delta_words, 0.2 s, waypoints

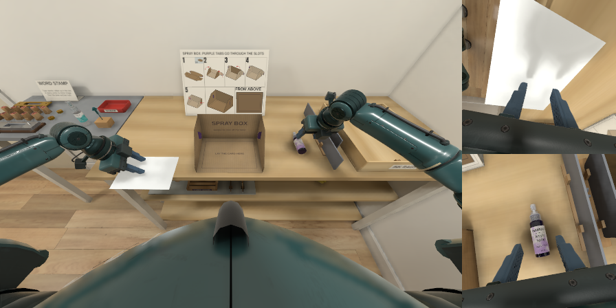R 295 401 448, 0 89 45, 100 0 0, 55. L -327 446 340, 31 91 27, -21 -21 96, 40. Base. Head 0 49. Camera 1266, 0 75 66, 100 0 0

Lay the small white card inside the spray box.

R right 0 L left 1 up 8 near 19 tipaway 11 cw 8 tipleft 7 B500500500 E500499
